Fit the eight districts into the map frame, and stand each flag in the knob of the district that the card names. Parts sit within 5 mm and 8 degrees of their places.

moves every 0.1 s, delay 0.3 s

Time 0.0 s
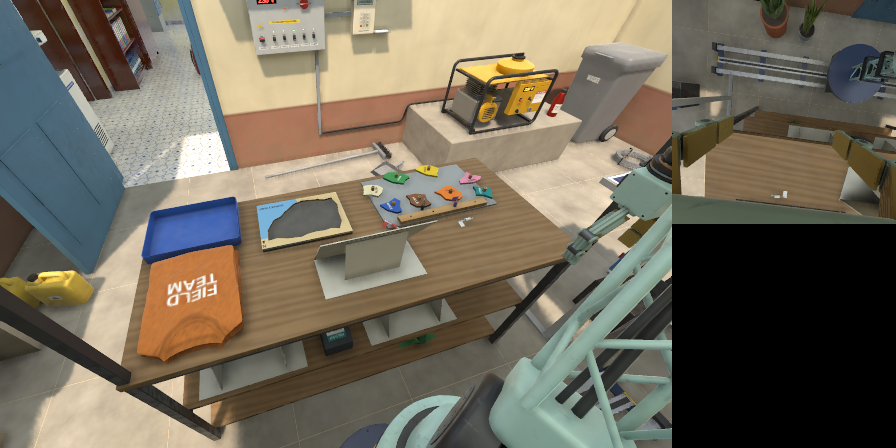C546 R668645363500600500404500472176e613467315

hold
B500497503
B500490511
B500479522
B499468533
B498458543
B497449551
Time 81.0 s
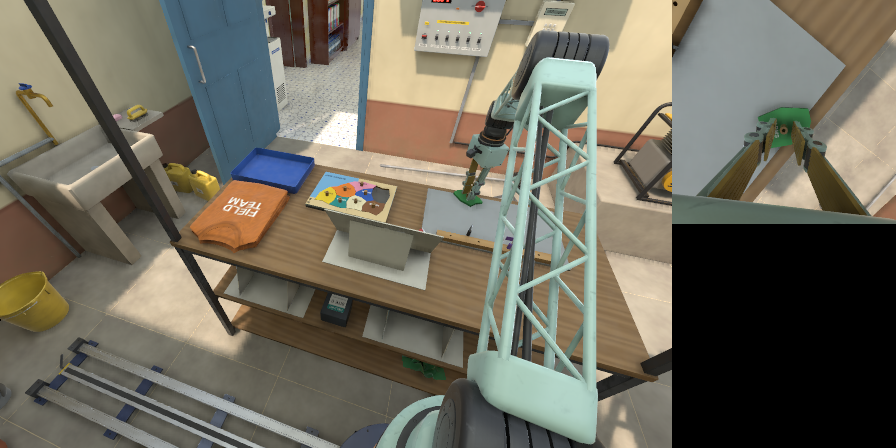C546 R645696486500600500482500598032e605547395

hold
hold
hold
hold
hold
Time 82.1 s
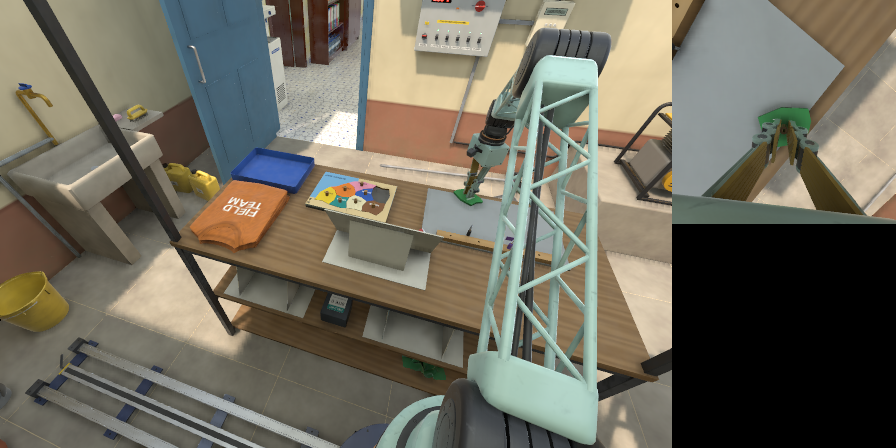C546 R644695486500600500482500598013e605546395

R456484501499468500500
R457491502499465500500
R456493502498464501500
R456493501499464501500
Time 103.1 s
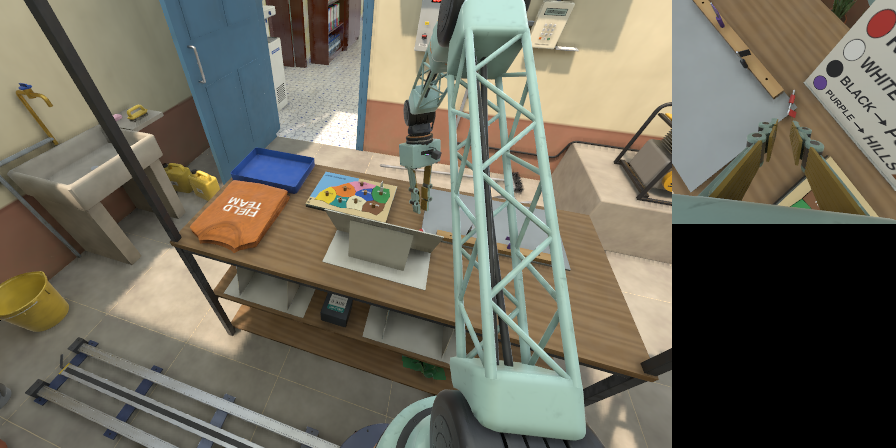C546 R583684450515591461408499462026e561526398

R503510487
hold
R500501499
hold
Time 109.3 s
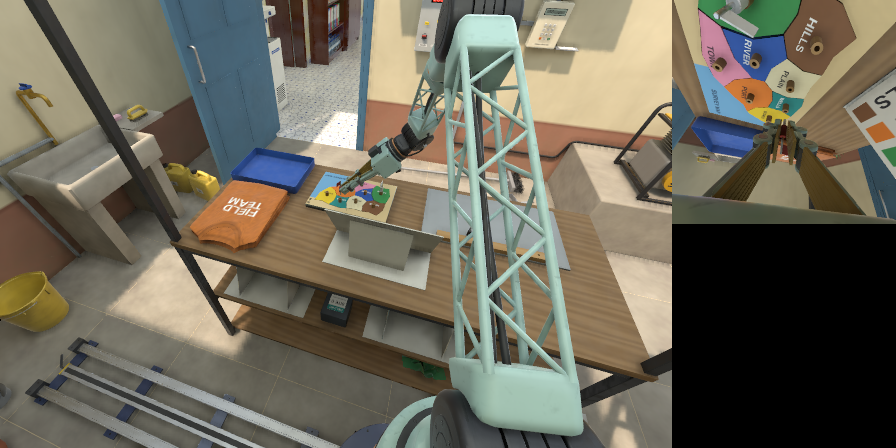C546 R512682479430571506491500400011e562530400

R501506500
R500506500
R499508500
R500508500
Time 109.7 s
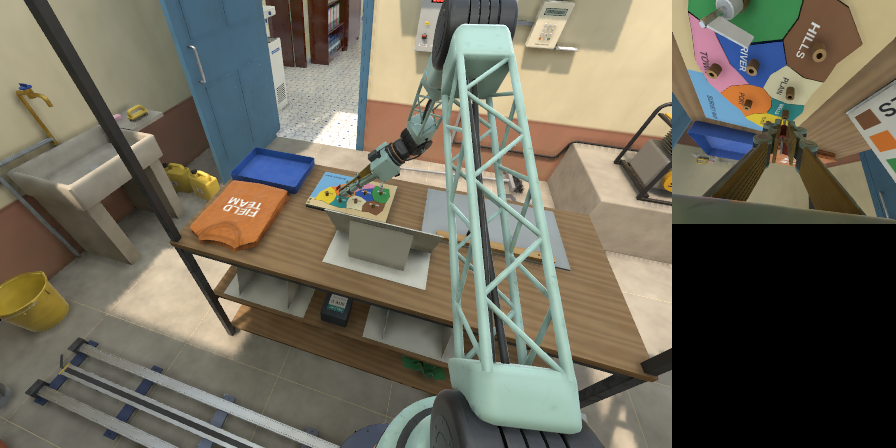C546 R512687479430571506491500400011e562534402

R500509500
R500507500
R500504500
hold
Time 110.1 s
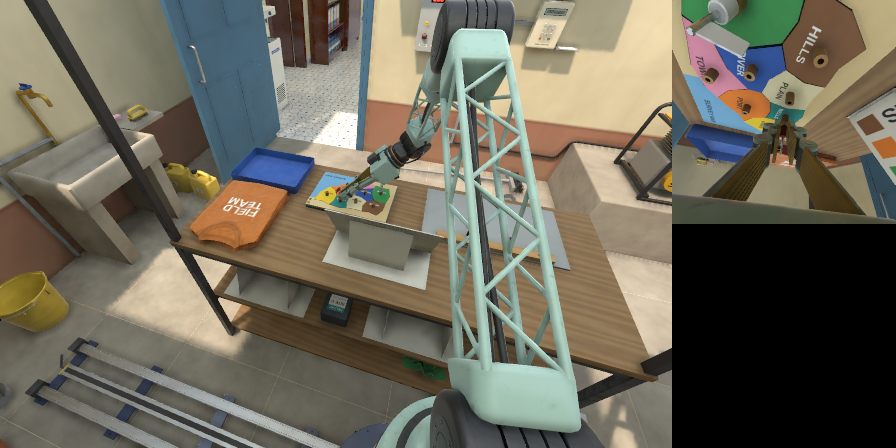C546 R512690479430571506491500400011e562536402

hold
hold
R500501500500500500514
hold
hold
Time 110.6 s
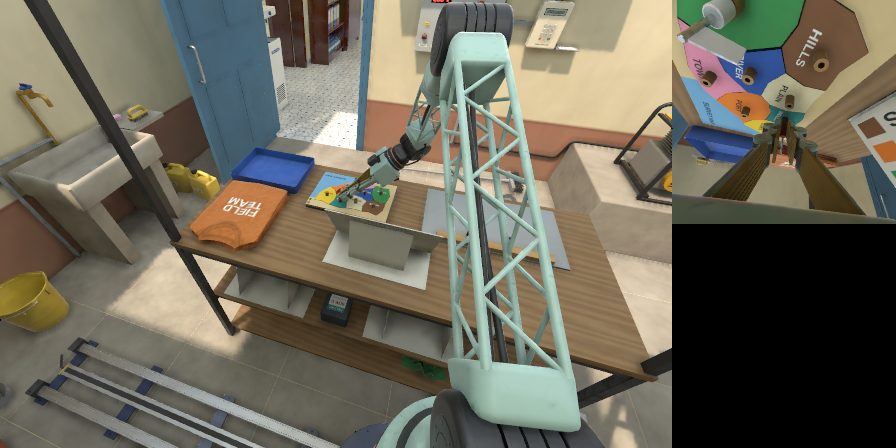C546 R512691479430571506491500400011e563537403

hold
hold
hold
hold
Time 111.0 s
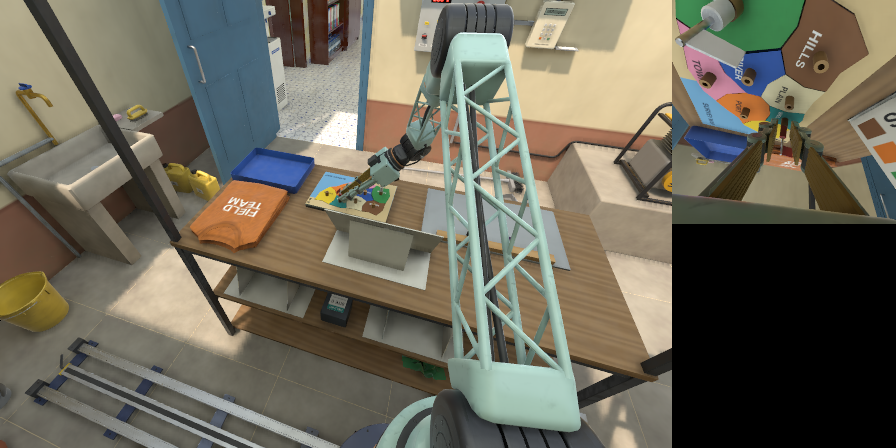C546 R512692479429571506491500400026e563538403

hold
R508492499500500500506
R517484498
R532476494500500499500
R542477489499498498500
R550480483499493494500
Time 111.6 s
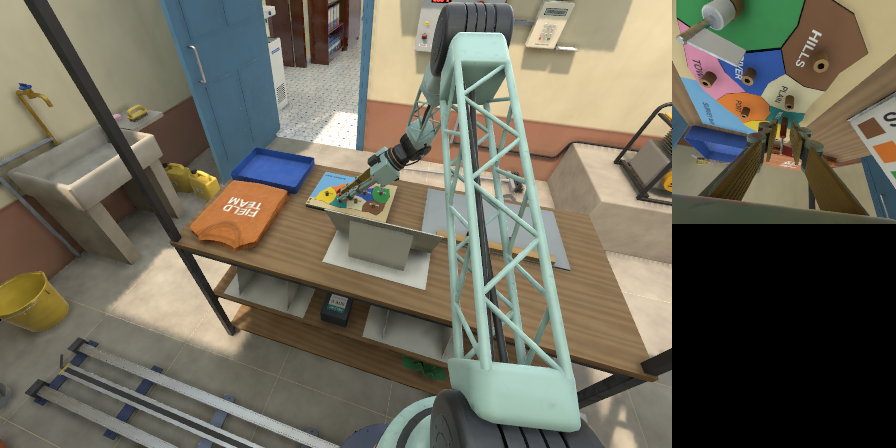C546 R513691479430571506491500400028e563537402

R552486479499489491500
R552490477499486488500
R554493476499484486500
R554494476500484485500
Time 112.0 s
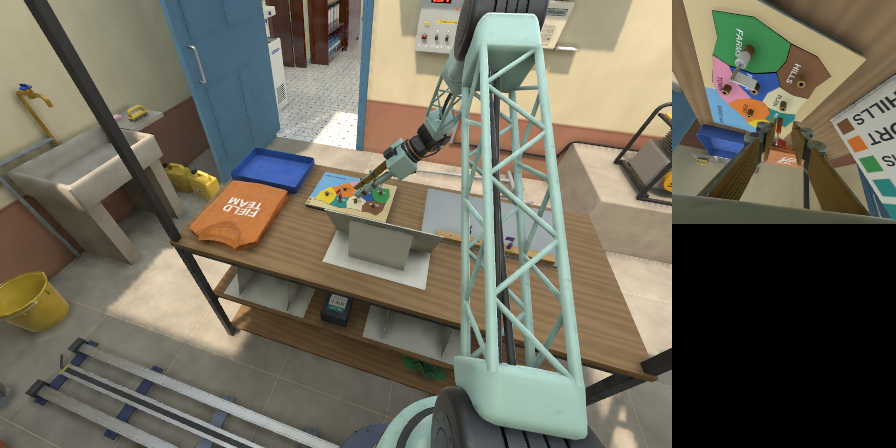C546 R529682475432573505494501400032e572528397

R553494475501484485500
R554494475501484485500
R554495475502484485500
R554496475503484485500
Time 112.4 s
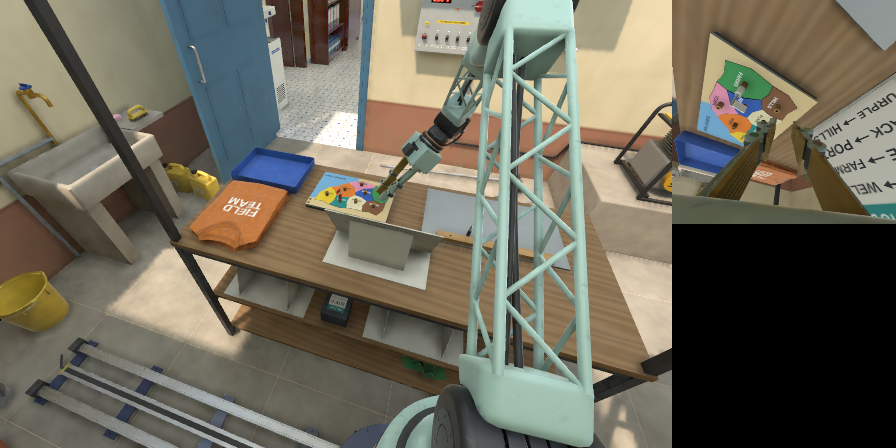C546 R551678464445583494514502401032e578520392

R554496475503484485500
R554497475504484486500
R553498475504484486500
R553498474505484486500
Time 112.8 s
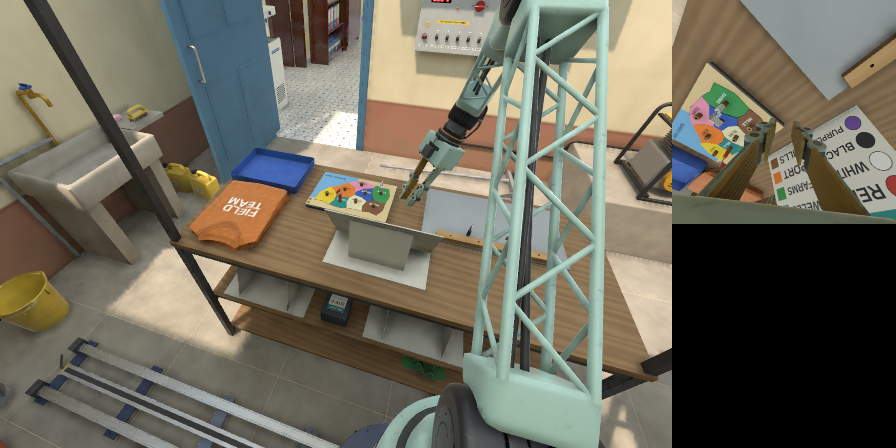C546 R573676454463592489534503406032e582512385

R554498475506484486500
R554500475507485487500
R553501476507486488500
R549505477505489490500
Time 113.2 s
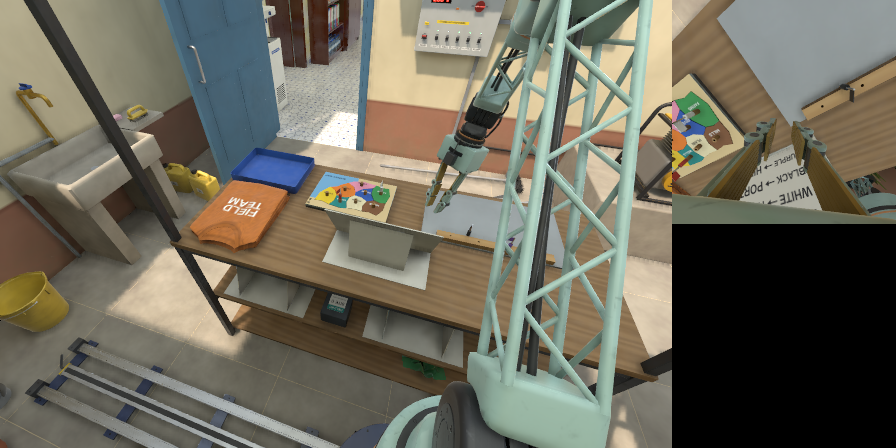C546 R595674443481598490554502416032e586503377

R543507479503492493500
R530510485501496495500
R517510492
R506507497
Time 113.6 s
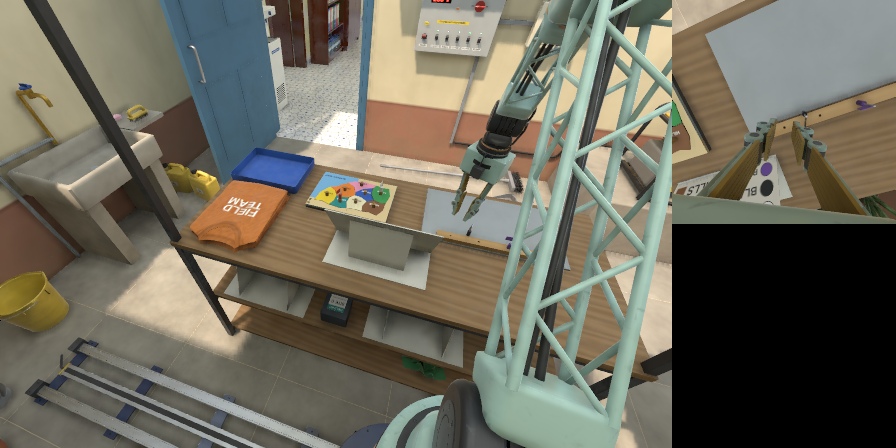C546 R616675433496600499569502428032e592496369

R503503499
hold
hold
hold
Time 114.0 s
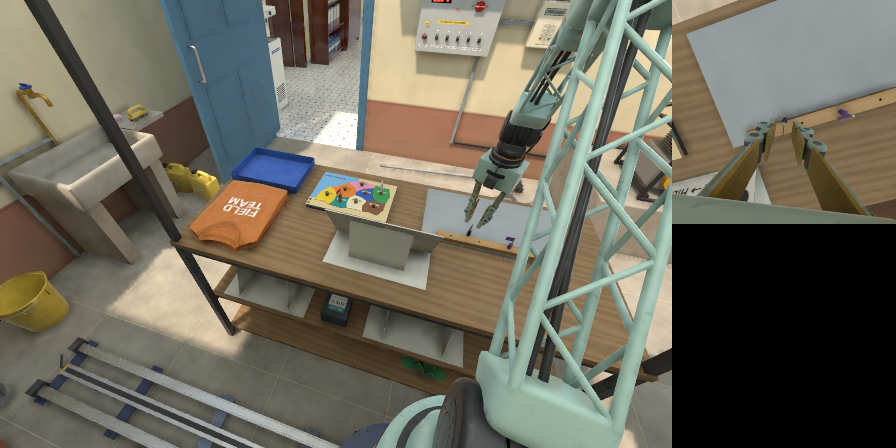C546 R625679428499600500572501430032e597497367

R500512500
R501523500500499500500
R502530500
R501526500
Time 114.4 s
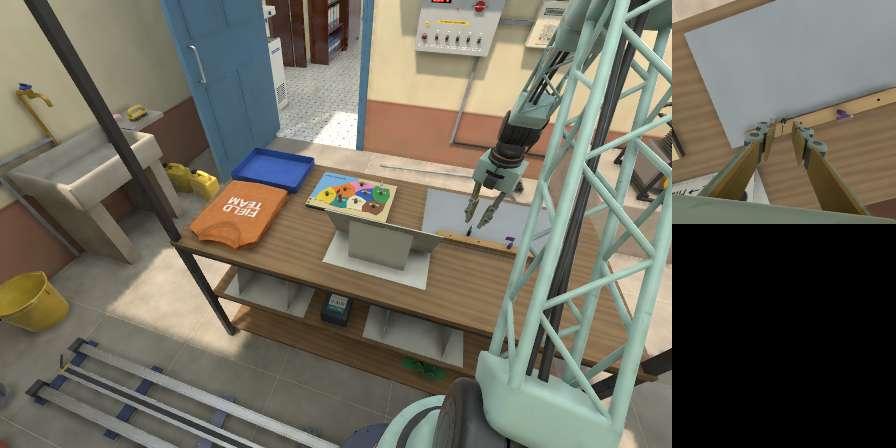C546 R625679428500600500572500430032e597497368

R500521500
R499516500
R500508499
hold
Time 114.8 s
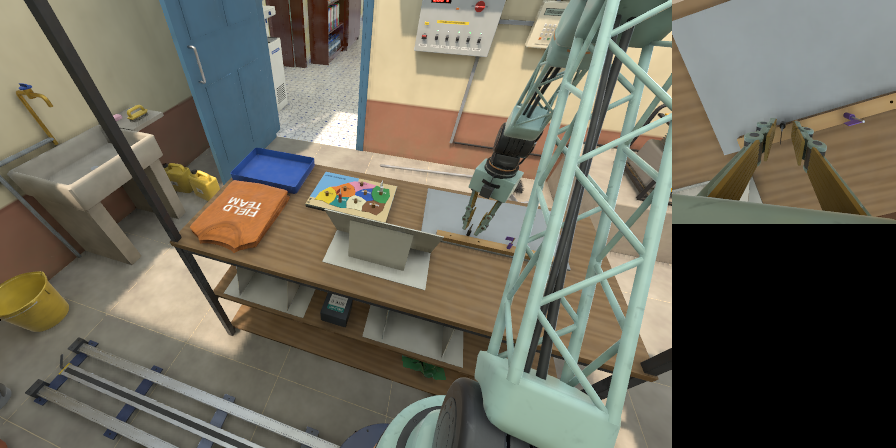C546 R625689428500600499573500431032e599504373

hold
hold
R500500500500500500468
hold
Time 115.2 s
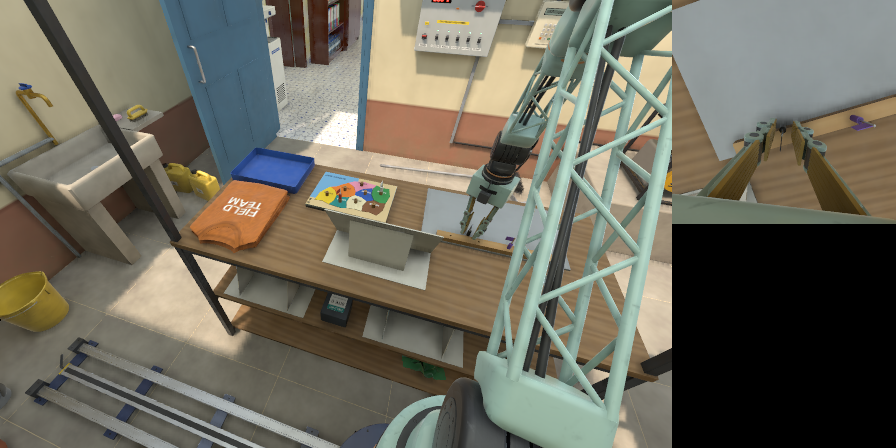C546 R625693428500600499573500431032e600507374

hold
hold
hold
hold
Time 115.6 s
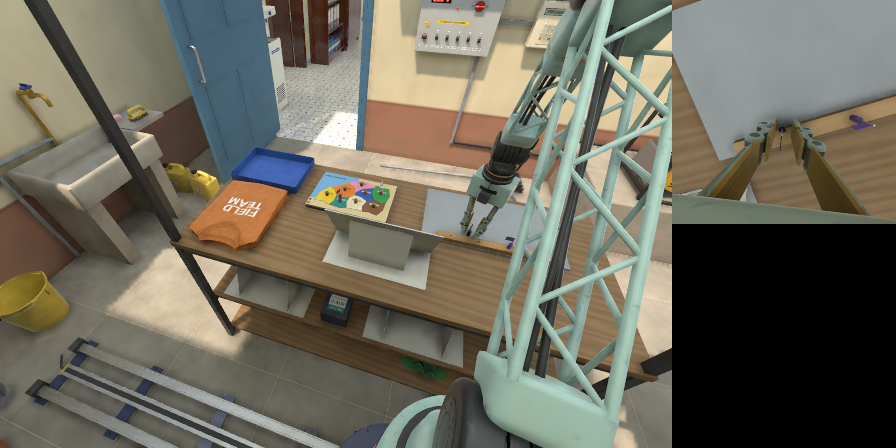C546 R625693428500600500573500431025e600507374

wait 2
R500490500
R497479502
R486471508500502500500
R473473517500504500500
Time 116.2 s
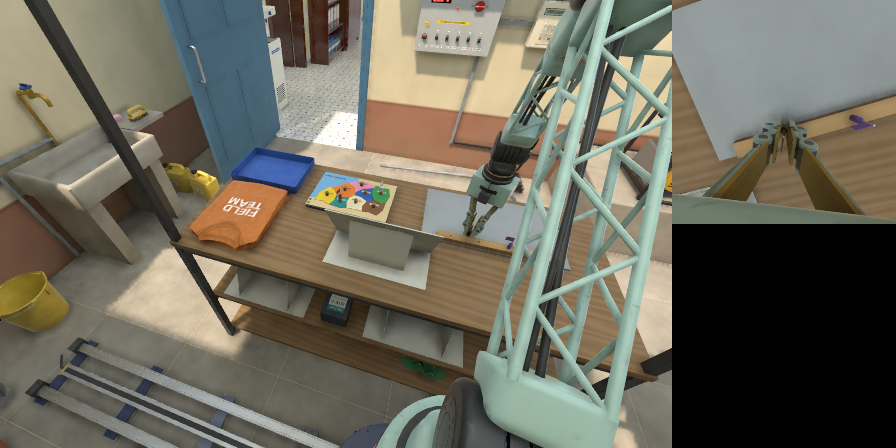C546 R625693428500600500572500431011e600507374

R462478523499508500500
R456484527500512500500
R454489529500514500500
R453491529501515500500
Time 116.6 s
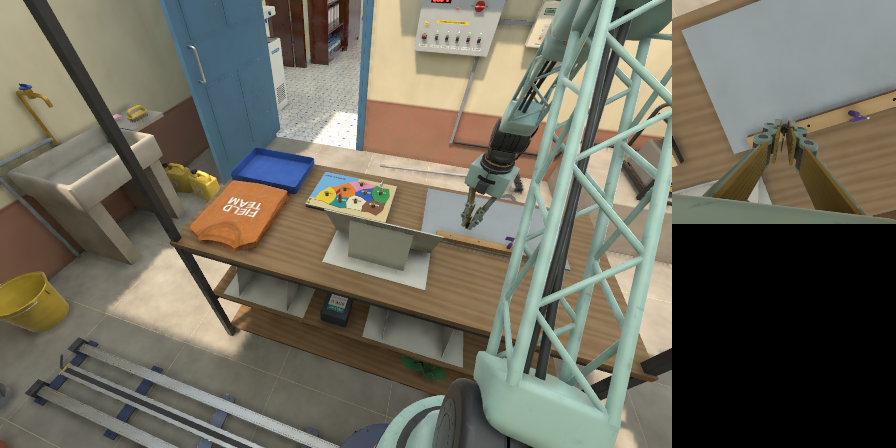C546 R620683432500600501570500429011e594500371

R452492528501515501500
R453493529501515501500
R453494528501515501500
R453495529501515501500
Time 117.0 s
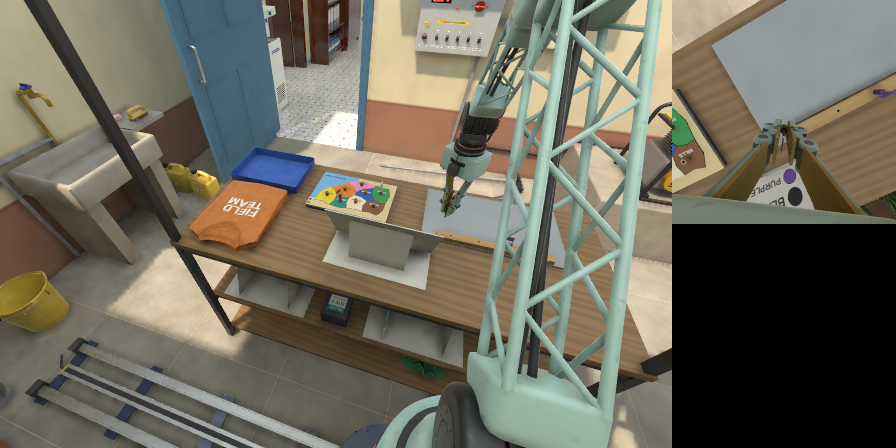C546 R602677443502600499555499417011e580499375

R453496528501514501500
R453496528501514500500
R453497528502514500500
R452497529502515500500
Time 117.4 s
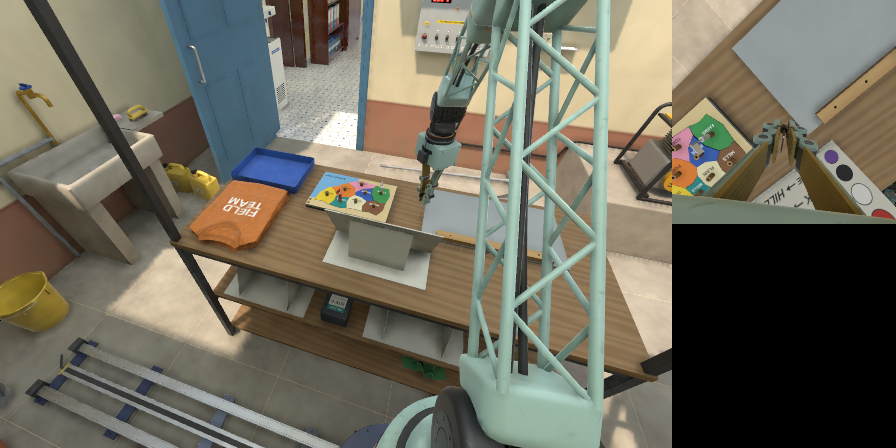C546 R582675456502600500535499406011e567500380

R452498529502515501500
R453499529501515501500
R453499529501514501500
R453500529501514501500
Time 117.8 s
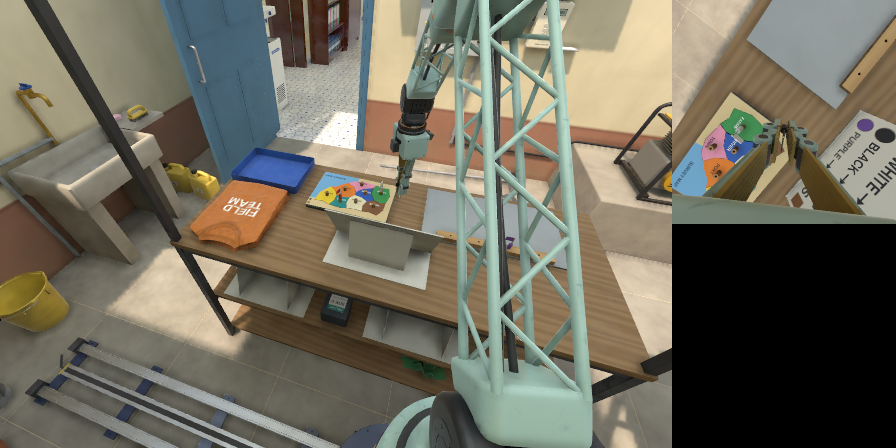C546 R562673468503600500514499401011e554505385

R453502529501515500500
R453503529502515500500
R452505528502514500500
R453507527502513501500
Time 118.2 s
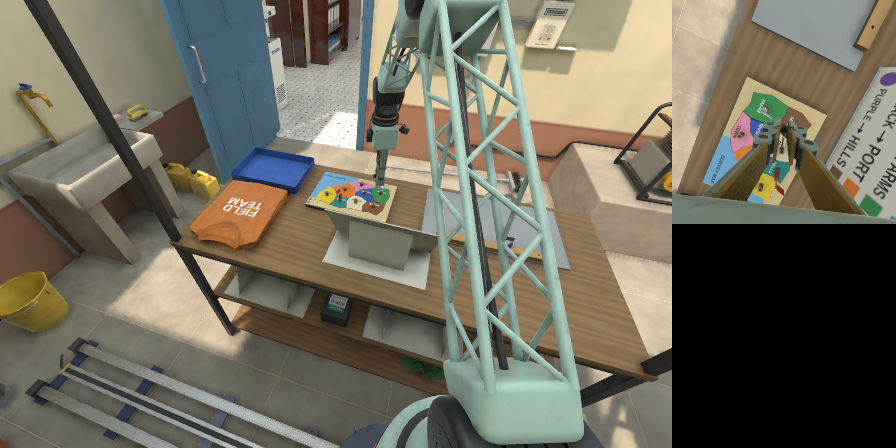C546 R543672480503600498493499400011e542512391

R458511526501511501500
R465514522501507501500
R477515515502503501500
R488512508
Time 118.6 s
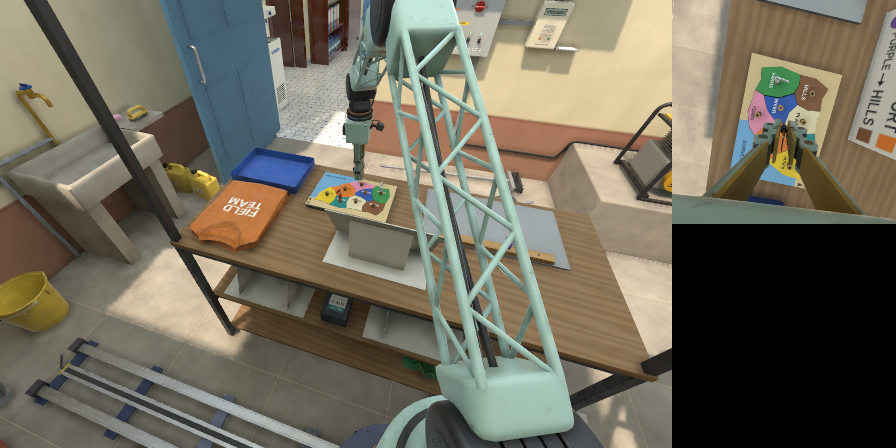C546 R523674492504600498472499404011e530523396

R497507503
hold
R501500499
hold
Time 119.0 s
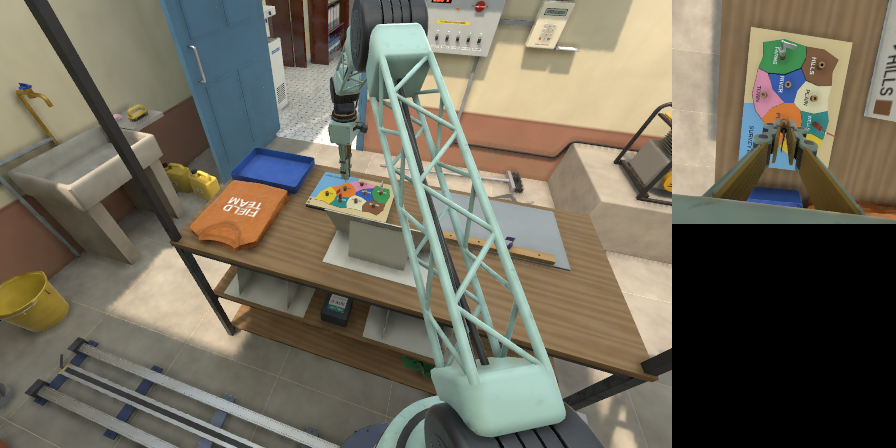C546 R512680499504600498465500406011e523534401

hold
hold
hold
R500507500
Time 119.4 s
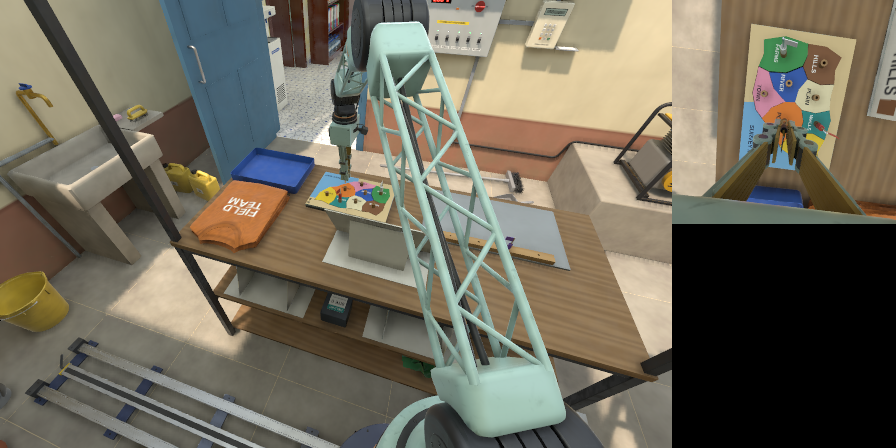C546 R512680499503600499466500406011e524533400

R500513499
R500514499
R500509499
R500506500
R500507500
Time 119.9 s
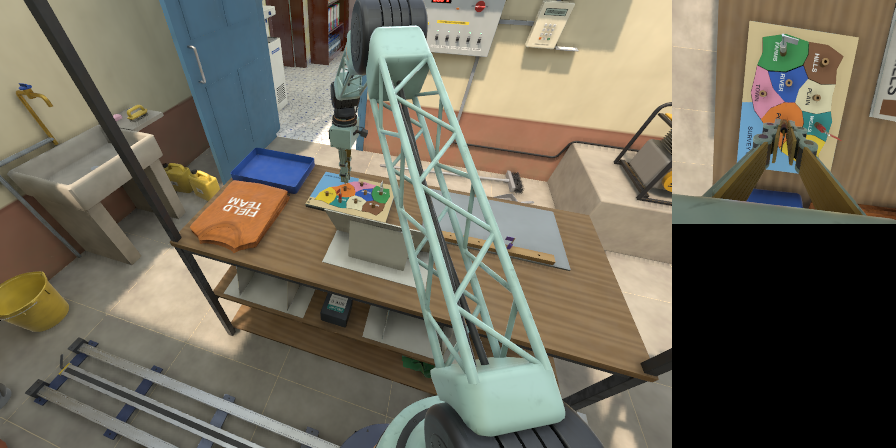C546 R512684499503600499466500406011e524535401

R500508499
R500509499
R500508500
R500506501
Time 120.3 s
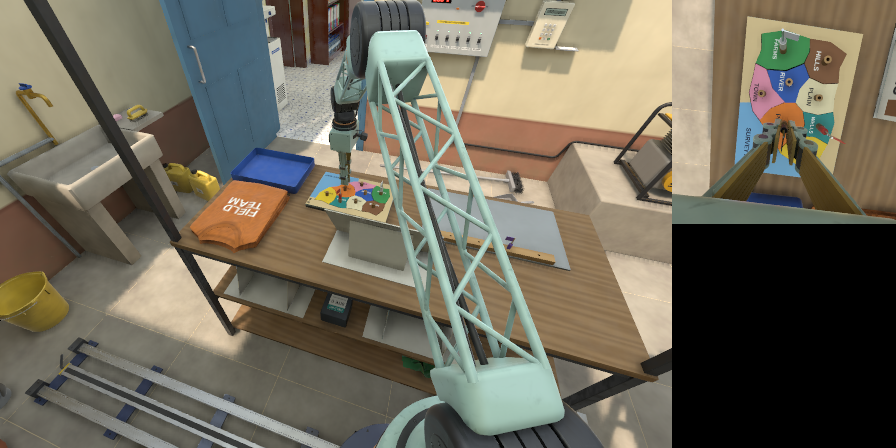C546 R512687499503600499466500406011e523536402

R500503500
R500502500
hold
hold
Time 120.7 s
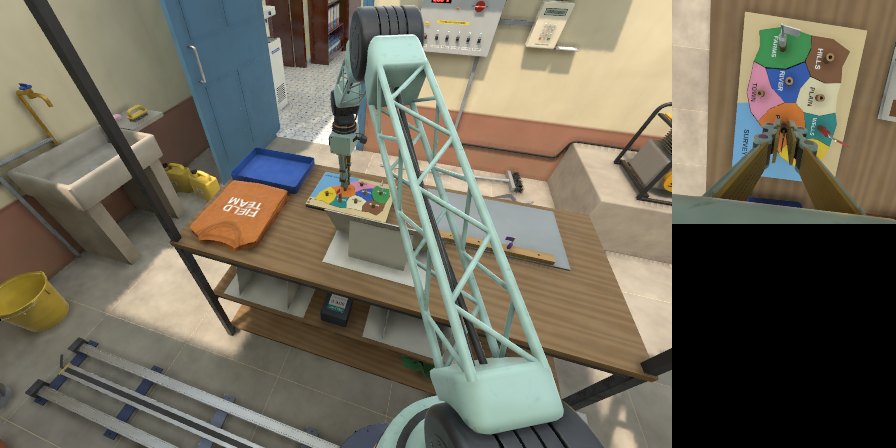C546 R512690499503600499466500406011e523538403

R500501500499500500514
hold
hold
hold
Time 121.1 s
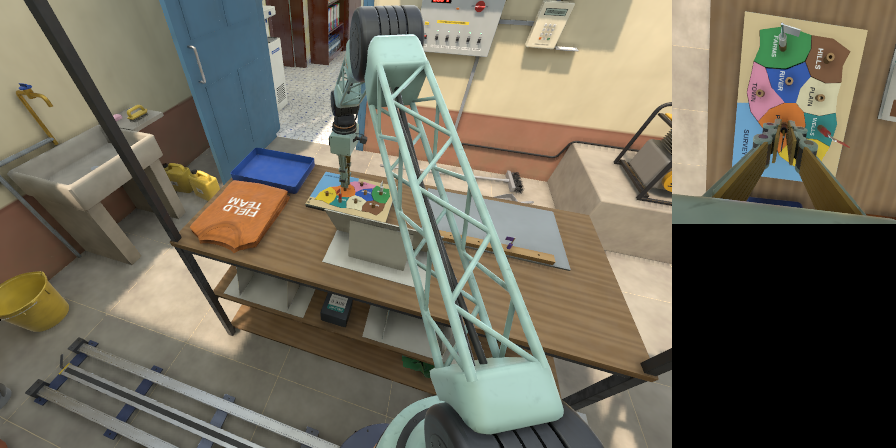C546 R512690499503600499466500406011e523538403

hold
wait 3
R500490500500500500506
R500478500
R503463498
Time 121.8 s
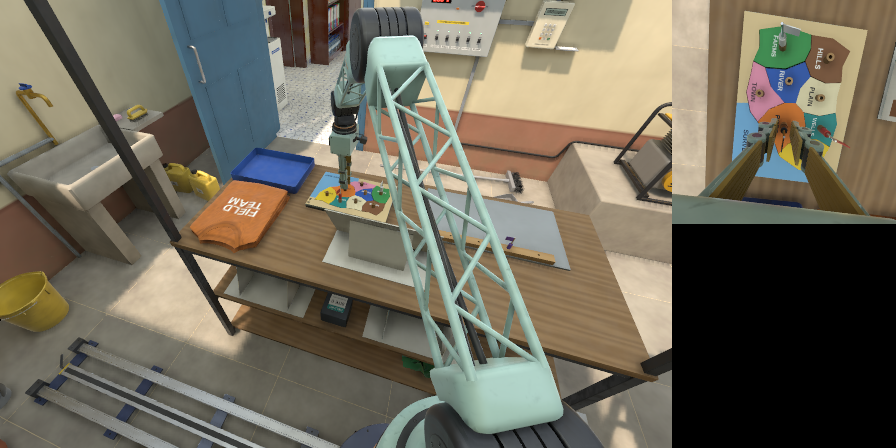C546 R512690499503600498466500406026e523539403

R510458494
R526467485
R540480477
R548491472
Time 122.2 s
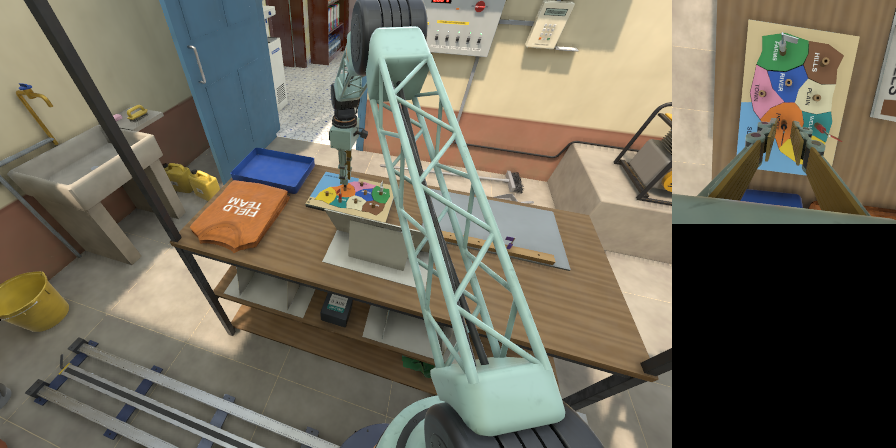C546 R513682498503600499466500406032e524533401

R549493472
R549494471499500500500
R549497472
R549498471
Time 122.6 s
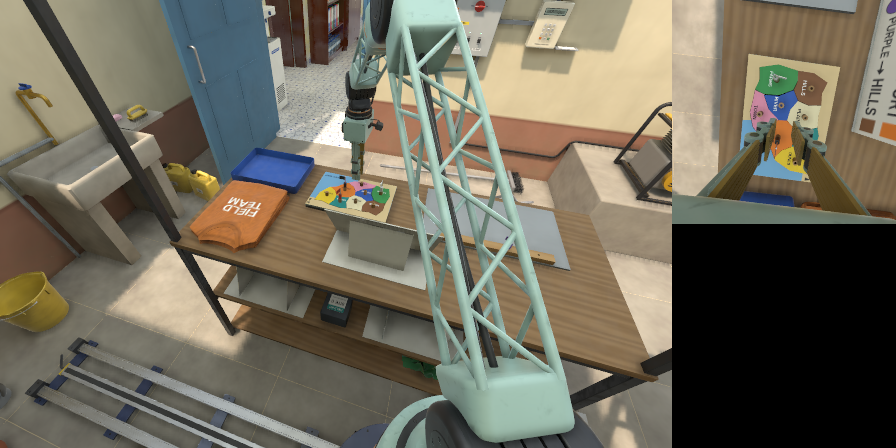C546 R527672490503600500466501406032e533519394

R549498472
R549498471499500500500
R549498472
R549499471
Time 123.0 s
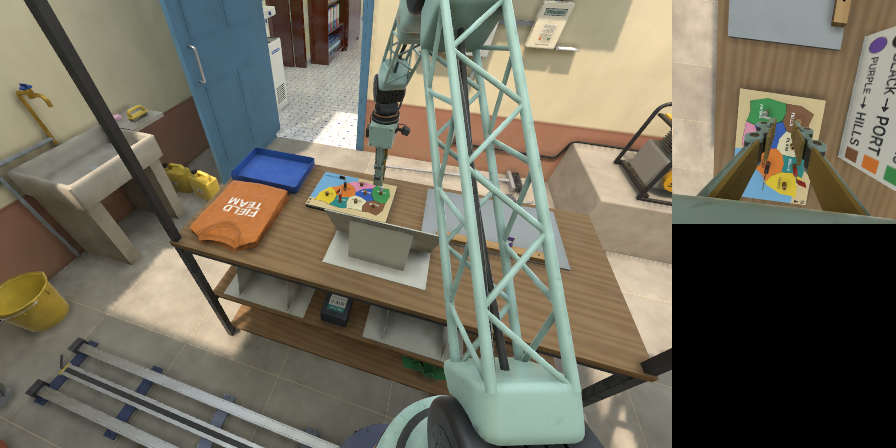C546 R547670478502600500466501406032e545508388

R549500472
R549500472
R549501472
R549501472
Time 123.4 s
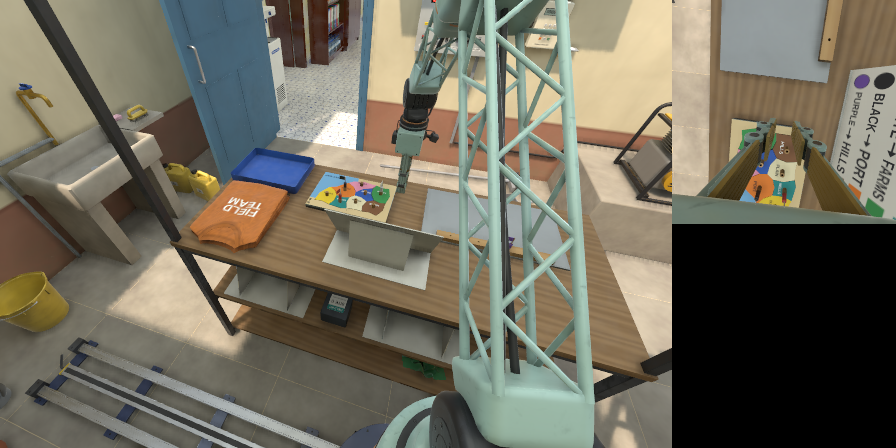C546 R565669467501600501466501406032e558501382

R549501471499499500500
R549502471
R550502472
R549502472
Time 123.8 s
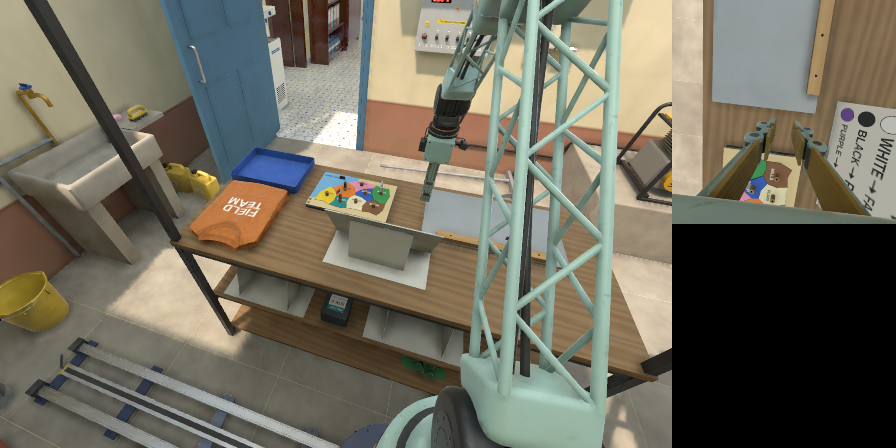C546 R588670453501600501466501406032e570497376

R549502472
R549503472
R548503472
R548504471499500499500
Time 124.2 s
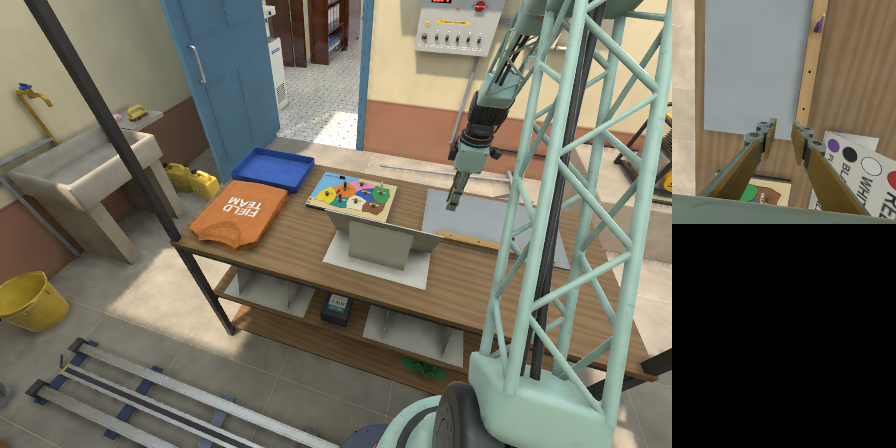C546 R608671441500600501467501406032e584494370

R549505472
R549507472499500500500
R548508473
R545509475
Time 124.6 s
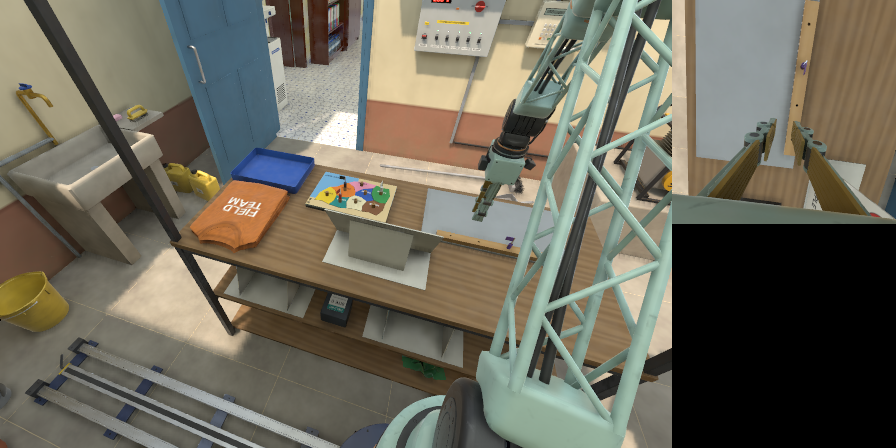C546 R628672429500600501467501406032e597493364

R539509478
R527510485
R515509491
R506506496
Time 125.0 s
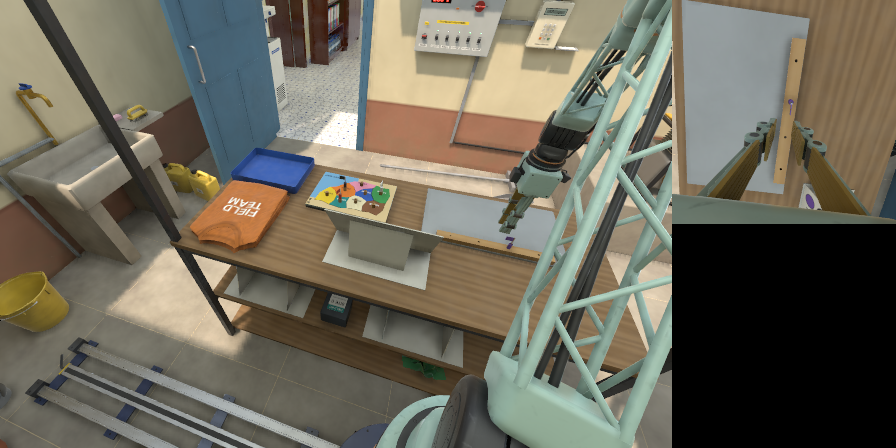C546 R648675417498600500467500406032e611495358

hold
hold
R499500501
hold
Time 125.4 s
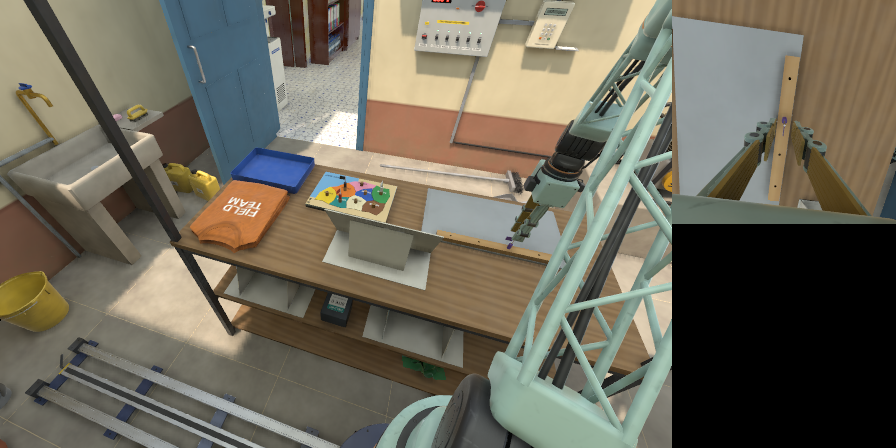C546 R656679412499600500467500406032e617498356

hold
hold
R500511500
R500522499
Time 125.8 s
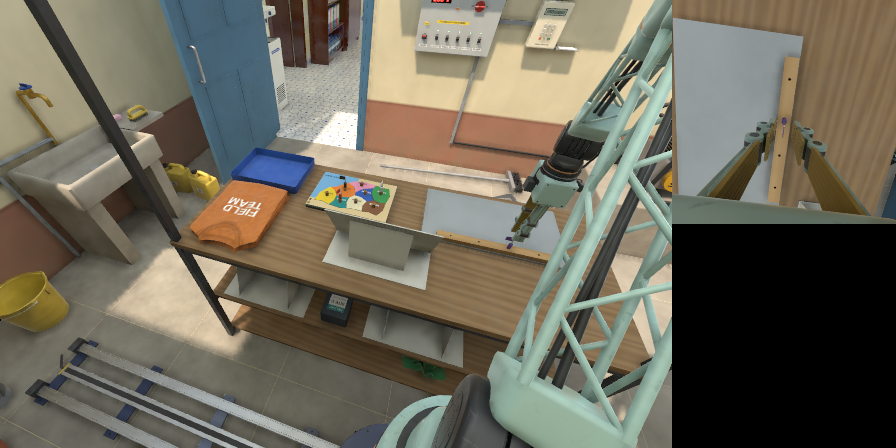C546 R656679412500600500467500406032e617497357

R500529500
R500526499
R500521500
R500516500
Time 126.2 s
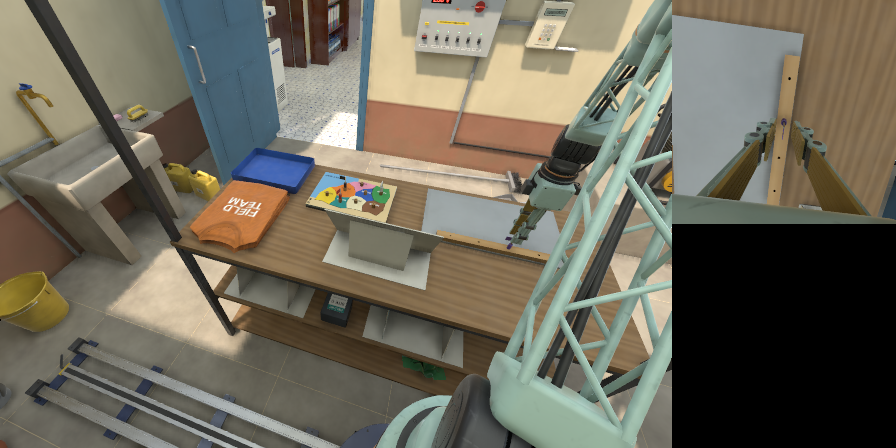C546 R656683412500600500467500406032e618500359

R500508500
hold
hold
hold
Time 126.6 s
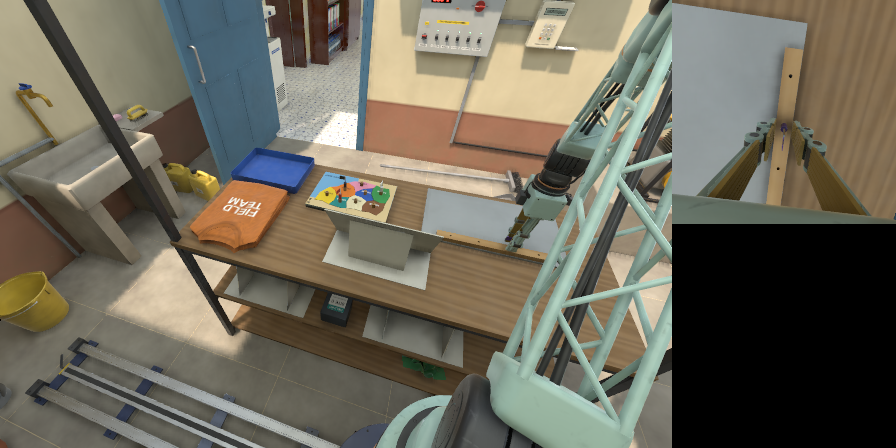C546 R656692412500600499467499406032e621507363

R500500500500500500468
hold
hold
hold
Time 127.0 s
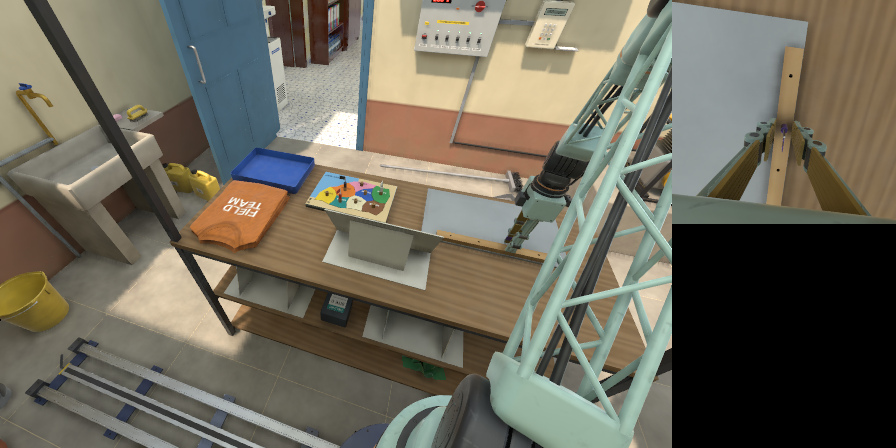C546 R656693412500600500467500406032e621507363

hold
hold
hold
hold
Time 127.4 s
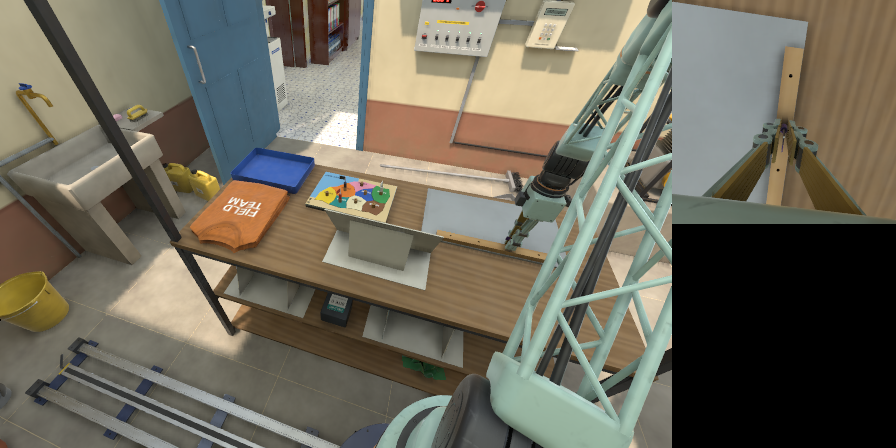C546 R656693412500600500467500406011e621507363

R500489500
R497478501
R484471507
R468474515500500500500
R456480521
R450486524
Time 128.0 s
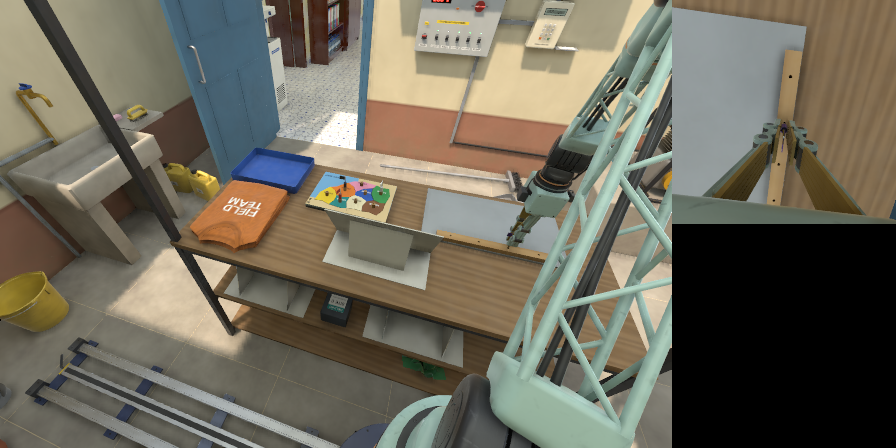C546 R655687413500600500467500406011e620504361

R449492526
R449494525
R449494525
R448495525
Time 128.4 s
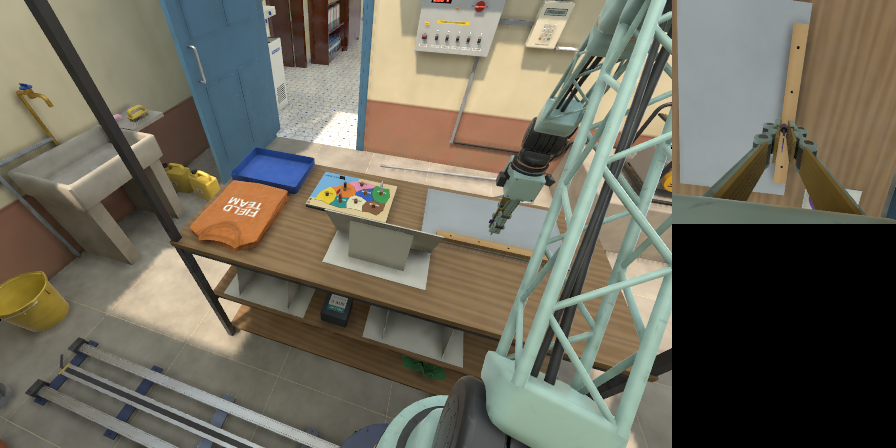C546 R637679422501600500467500406011e606497363

R448496525
R449497525
R449497525501501501500
R448498525
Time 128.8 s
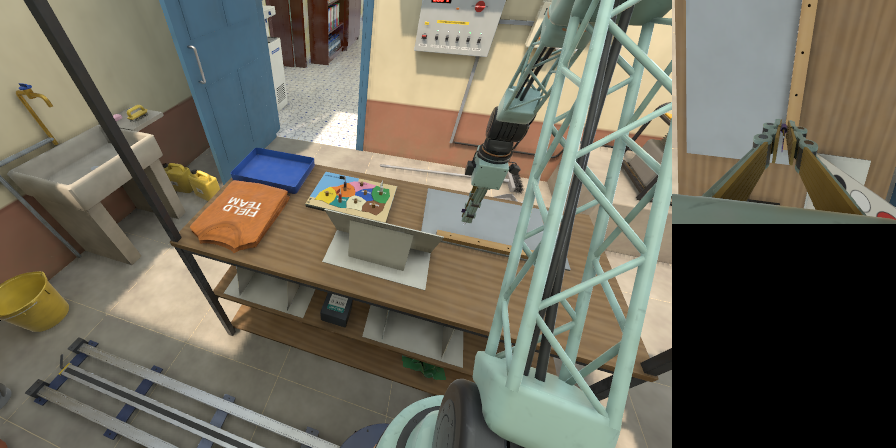C546 R616677432501600499467500406011e591496369

R448498525
R448499525
R449500525
R449500525
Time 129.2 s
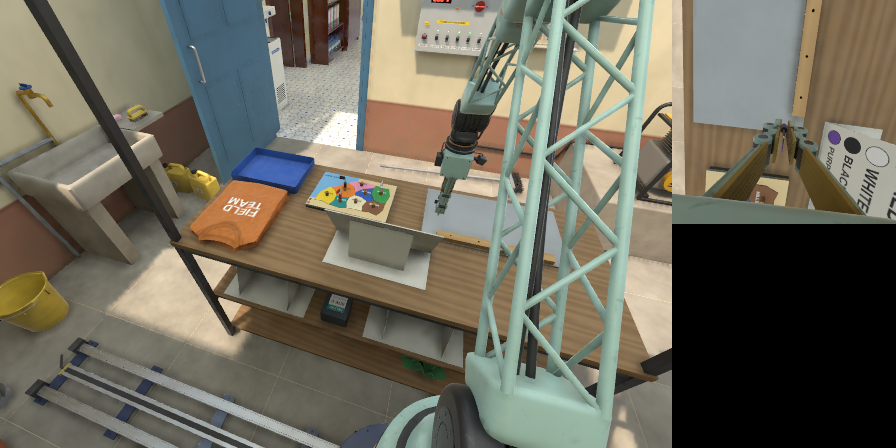C546 R594675443502600500466500406011e577496374

R448501525
R448501525
R448503525
R449504525
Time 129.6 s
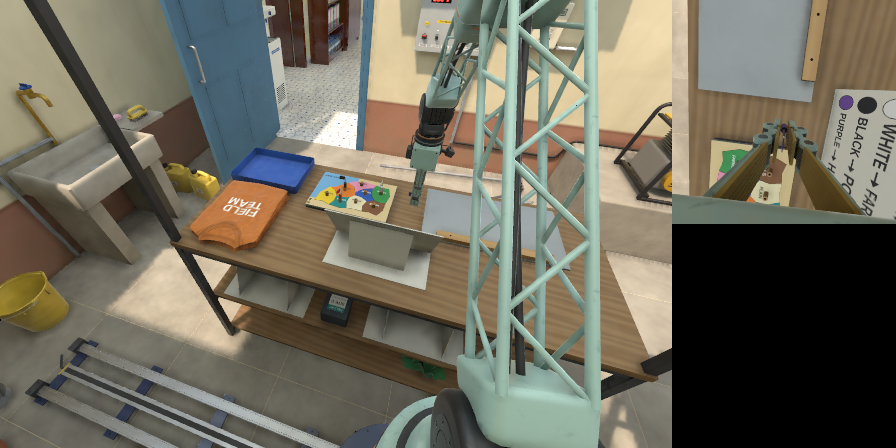C546 R575675453502600499466500406011e563499379

R453506523501501502500
R459507520
R471510514
R483508509
